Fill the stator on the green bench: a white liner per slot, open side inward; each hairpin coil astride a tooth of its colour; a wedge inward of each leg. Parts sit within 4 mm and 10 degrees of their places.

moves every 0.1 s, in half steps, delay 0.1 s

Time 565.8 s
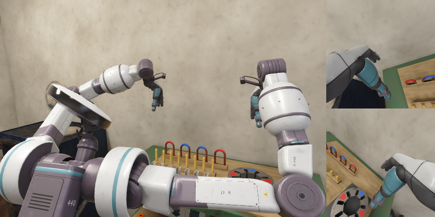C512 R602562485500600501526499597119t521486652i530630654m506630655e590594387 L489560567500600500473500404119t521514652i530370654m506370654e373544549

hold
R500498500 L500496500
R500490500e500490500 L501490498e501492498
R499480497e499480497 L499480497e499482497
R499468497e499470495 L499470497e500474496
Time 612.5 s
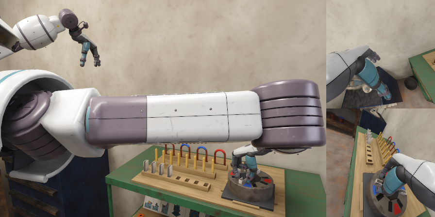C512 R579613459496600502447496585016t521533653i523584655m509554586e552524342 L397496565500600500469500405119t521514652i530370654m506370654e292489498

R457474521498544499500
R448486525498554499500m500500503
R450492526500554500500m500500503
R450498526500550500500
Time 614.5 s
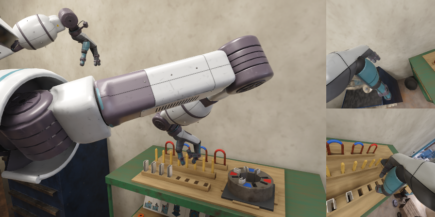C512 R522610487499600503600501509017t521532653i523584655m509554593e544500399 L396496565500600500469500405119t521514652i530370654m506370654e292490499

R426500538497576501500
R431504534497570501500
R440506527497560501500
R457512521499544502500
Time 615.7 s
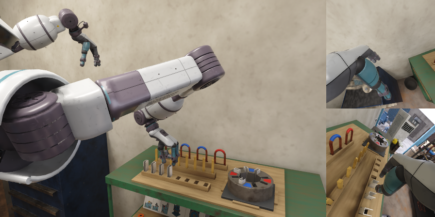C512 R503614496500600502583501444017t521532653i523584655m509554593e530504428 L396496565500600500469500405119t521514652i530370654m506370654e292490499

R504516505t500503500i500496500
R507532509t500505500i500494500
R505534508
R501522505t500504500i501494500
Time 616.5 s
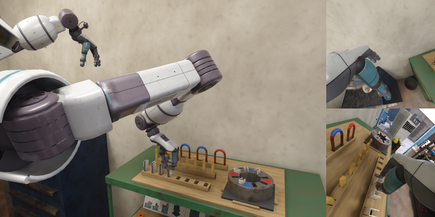C512 R504621497500600501583501444004t521539653i524573655m509554593e529507431 L396496565500600500469500405119t521514652i530370654m506370654e292490499

R500498500t500501500i500498499
R500494500t501504499i501495498m500500499
R500476500t501507498i502492497m500499496
R505456499500498500500t501509497i502491497
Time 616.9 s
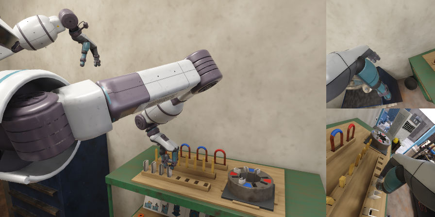C512 R504620497500600501583501444003t521540653i524572655m509554592e530506430 L397496565500600500469500405119t521514652i530370654m506370654e292490499

R523440493497484501500i501491497m500500496e518470462
R543436486496468502500t501509498i501490497m500500496e533470436
R568452475495450504500m500500496
R588474469496434507500m500500496
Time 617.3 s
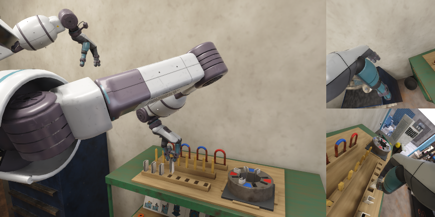C512 R510607495499600500591501459001t521540653i524571655m509554587e536499417 L396496566500600500469500405119t521514652i530370654m506370654e292490499

R596484468496428507500
R597484467498426508500m500500496
R595484466499426509500
R595484466499428509500m500500496e544542340
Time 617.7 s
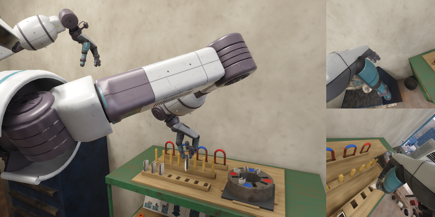C512 R531603488495600494599506511001t521540653i524571655m509554582e548500387 L397496565500600500469500405119t521514652i530370654m506370654e292490499

R591484468501430510500e534556346
R590486470501432510500m500501498
R587488471501436510500e511548383
R582488472503440511500e501530408 Le500498500
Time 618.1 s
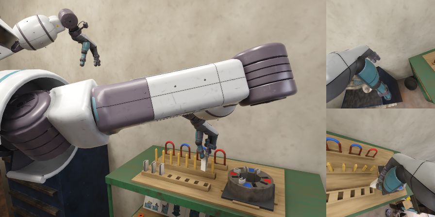C512 R552599480491599489576514563002t521540653i524571655m509555579e553511359 L397496565500600500469500405119t521514652i530370654m506370654e292490499

R577488476503442511500e498520429
R575488475502442513500
R573482478505448512500
R567498477503452511500
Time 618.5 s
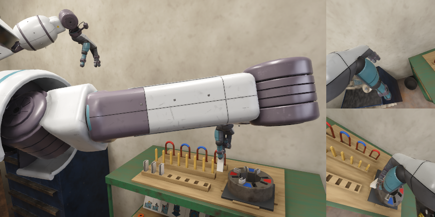C512 R566597476488598487547517587002t521540653i524571655m509555579e552515347 L396495565500600501469501405119t521514652i530370654m506370654e292489498

R562508479501454510500
R545516487502466508500
R522524494
R504520500500496500500
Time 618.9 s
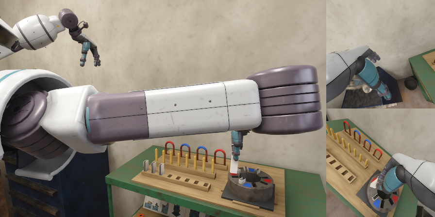C512 R577600472486598485520518596002t521540653i524571655m509555579e553517348 L397496565500600500469500405119t521514652i530370654m506370654e292489498

R498508499
R498502499
hold
hold
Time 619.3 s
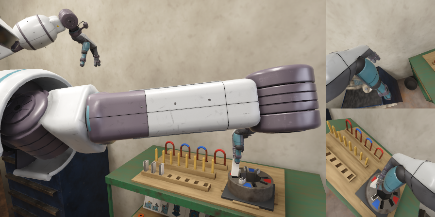C512 R577601472486598485519518597002t521540653i524571655m509555579e553517349 L396496565500600500469500405119t521514652i530370654m506370654e292489498

hold
hold
R501502503
R502504504496500500500
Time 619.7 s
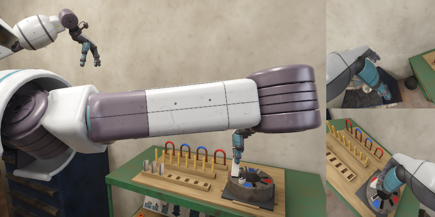C512 R577601472486598485519518597002t521540653i524571655m509555579e553517349 L396496565500600500469500405119t521514652i530370654m506370654e292489498

R505506508493500500500
R506506510495500501500
R506508510
R506508506
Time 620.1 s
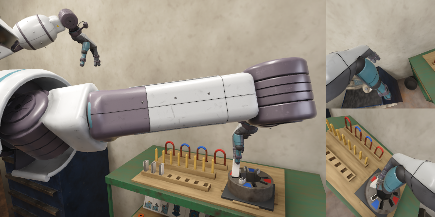C512 R578603474486597481519521596002t521540653i524571655m509555579e553514354 L396496565500600500469500405119t521514652i530370654m506370654e292489498

R507506504
R503504499504500498500
R497502493508500495500
R493504489510500492500
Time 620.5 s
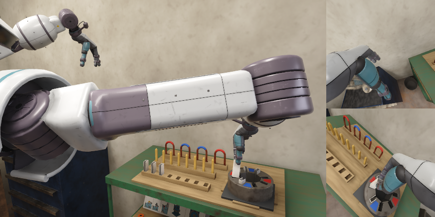C512 R579604474487598483519520596002t521541653i524571655m509555579e553515353 L396496565500600500469500405119t521514652i530370654m506370654e292489498

R492502490511502493500
R492502493508500495500
hold
hold
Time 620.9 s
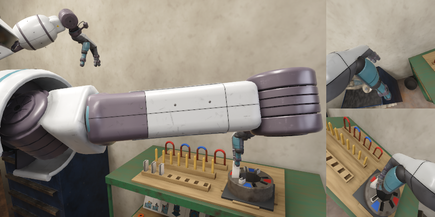C512 R578604473491599489520513597002t521541653i524571655m509555579e553518347 L396495565500600500469500405119t521514652i530370654m506370654e292489498

hold
R498502499503500499500
R494508490511500493500
R490518482517500487500
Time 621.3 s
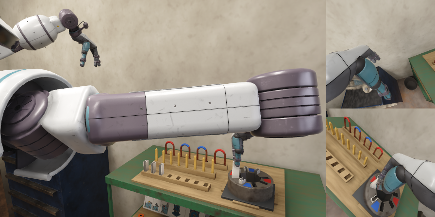C512 R577605473492599490520511597002t521541653i524571655m509555579e552521343 L396496566500600500469500405119t521514652i530370654m506370654e292489498

R489528484516502489500
R492536493510500494500
R497540501
R501540503
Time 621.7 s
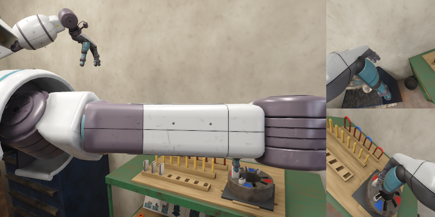C512 R576611470499600500521500598002t521541653i524571655m509555579e552527338 L396495565500600500469500405119t521514652i530370654m506370654e292489498

R501528503
R500514500
hold
hold
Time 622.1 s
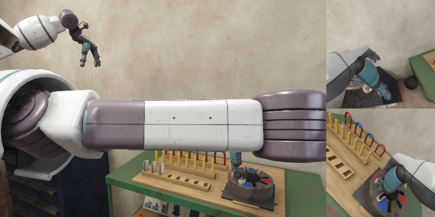C512 R576616471499600500521501598002t521540653i524570655m509555579e552526339 L396496565500600500469500405119t521514652i530370654m506370654e292489498

Rt501510497i501492497m500501500
hold
Rt501508498i501494498
R500500500t500502500i500497500
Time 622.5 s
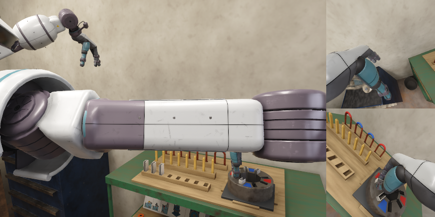C512 R576616471499600500521501598002t521541653i524571655m509556579e552526339 L396496565500600500469500405119t521514652i530370654m506370654e292489498

R500502500t500499500i500499500m500499500
Rt500499500i500500499
Rt500499500i500500499
Rt500499500i500501500
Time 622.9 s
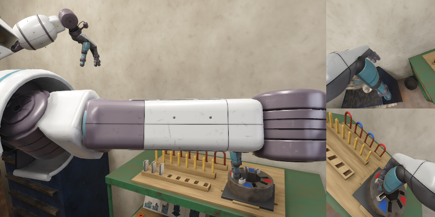C512 R576617471499600500521501598004t521538653i524572655m509555579e552526339 L396496565500600500469500405119t521514652i530370654m506370654e292489498

Rt501497500i500503500
Rt500493500i499509500m500500502
Rt500492500i498511500m500500505
Rt500495500i499509500m500497507
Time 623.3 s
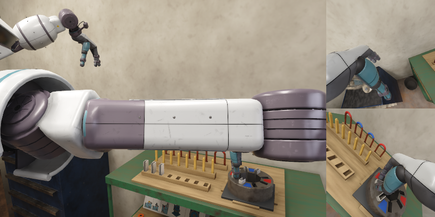C512 R576617471499600500521501598012t521534653i524578655m509555580e552526339 L396496565500600500469500405119t521514652i530370654m506370654e292489498

R500494500t500499500m500499509
R497476501t500501500i500501500m500500506
R490460506500496500500m500502504
R457460518500482500500t500501500m500500503
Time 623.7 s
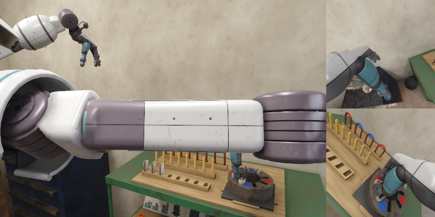C512 R576613471499600500520500598017t521531653i523584655m509554589e552527338 L397496565500600500469500405119t521514652i530370654m506370654e292489498

R420470534500468500500m500500503
R399484545500458500500e505464543
R389498550502452501500
R384506550502452501500
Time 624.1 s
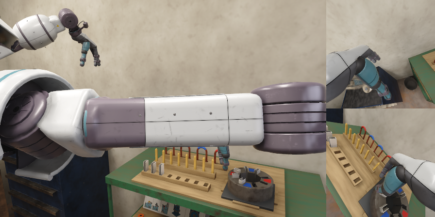C512 R555608479500600500490500600016t521532653i523584655m509554592e553520346 L396496565500600500469500405119t521514652i530370654m506370654e292490499

R387504549502452501500
R385504548501452503500
R384504547501452503500
R384504550502452501500
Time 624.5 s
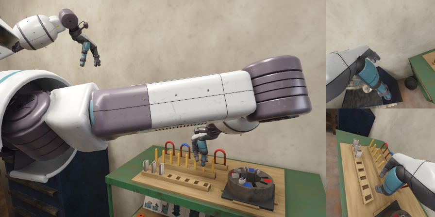C512 R533609489500600500460500592016t521532653i523584655m509554592e553511364 L397496565500600500469500405119t521514652i530370654m506370654e292490499

R386506551502452501500
R387506549500452500500
R389506546499452502500
R401506541501458503500
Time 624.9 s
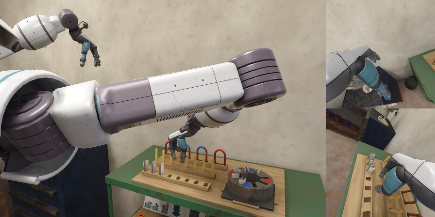C512 R509610499501600501430500572016t521532653i523584655m509554592e550509385 L396496565500600500469500405119t521514652i530370654m506370654e292490499

R422512533502468501500
R457518518502482501500
R485522505
R498514499
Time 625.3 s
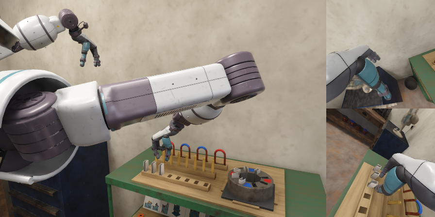C512 R495613505501600501417500556016t521532653i523584655m509554592e548511396 L396496566500600500469500405119t521514652i530370654m506370654e292490499

hold
R501500498
hold
hold
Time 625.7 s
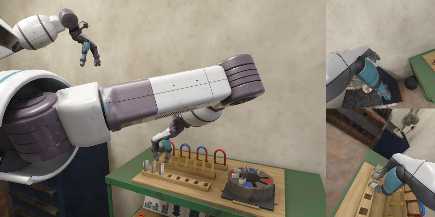C512 R495614505500600502418499557016t521532653i523584655m509554592e548512395 L397496565500600500469500405119t521514652i530370654m506370654e292490499

hold
R499516497t500503500i500498500
R497532493497498501500t500506500i500495500
R497534493
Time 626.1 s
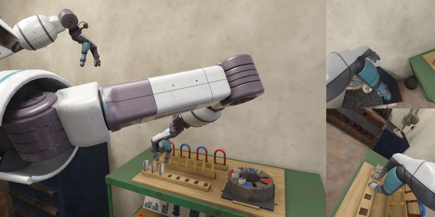C512 R495616504500600501418499557014t521533653i523583655m509554592e548513396 L396496565500600500469500405119t521514652i530370654m506370654e292490499

R498524499t500505500i501495500
R500512500t500505500i501495500e499498502
Rt500505500i501495500e498494503
Rt500505500i500495500
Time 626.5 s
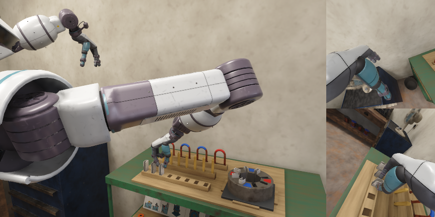C512 R494621504500600500417500556005t521540654i524577655m509554592e547514397 L397496565500600500469500405119t521514652i530370654m506370654e292489498

R498500499t500505500i500495500
Rt500502499i500498499
R500494500t501505498i501495498m500500498e498486499
R500474500t501509497i502491497m500499496e498478496
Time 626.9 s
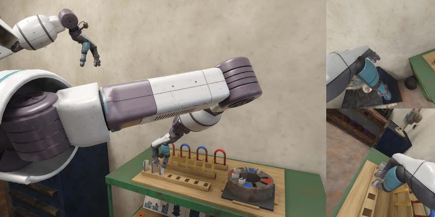C512 R494620504500600500417499556001t521542653i524574655m509554592e547513398 L397496565500600500469500405119t521514652i530370654m506370654e292490498

R505450499500504500500e501472482
R529438487499516502500i501491497m500500496e509472454
R560438473500530504500t501509497m500500496e515476423
R593452460500546504500m500500496
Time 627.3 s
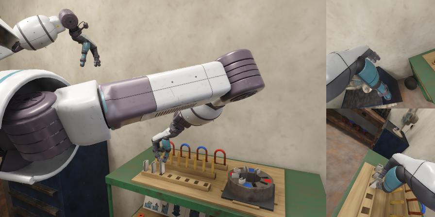C512 R498610502499600500422499563000t522543653i524573655m509554587e549507388 L396496566500600500469500405119t521514652i530370654m506370654e292490499

R614470449497558505500m500500496
R624480448496562507500e516512379
R624480448496562507500m500500496e512520386
R624482448494564506500
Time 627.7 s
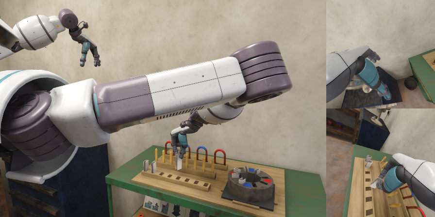C512 R523603491494600500455497589000t522543653i524573655m509554583e552508363 L397496565500600500469500405119t521514652i530370654m506370654e292489498

R623480450493564503500
R622480447493562503500m500501498
R624480448492562505500
R627482447491564504500e497576431
